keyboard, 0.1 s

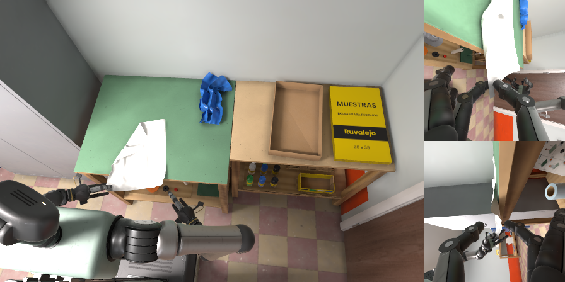R -276 1337 348, -63 0 78, 0 100 1, 36, tips 0 -28 145, 23 102 130, 0 26 146, -23 101 130. L -593 1323 394, 82 45 34, 52 -85 -13, 0, tips 0 7 146, 23 -78 145, 0 -8 149, -23 -78 145. Base. Camera 2150, -6 90 43, 100 6 0

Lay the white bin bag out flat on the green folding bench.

R> w1
